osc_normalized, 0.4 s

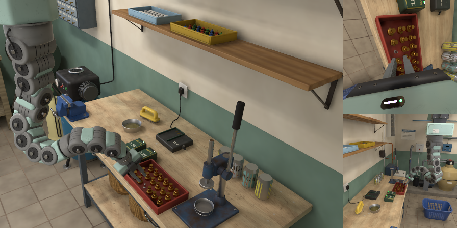R 323 303 978, 0 49 -87, -1 87 49, 24. Base. Camera 1263 -254 1906, -69 53 -49, 59 81 3

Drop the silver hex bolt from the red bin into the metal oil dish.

[-0.037, 0.083, 0.017, -0.397, 0.000, -0.006, 0.57, 0.000, 0.000, 0.000]
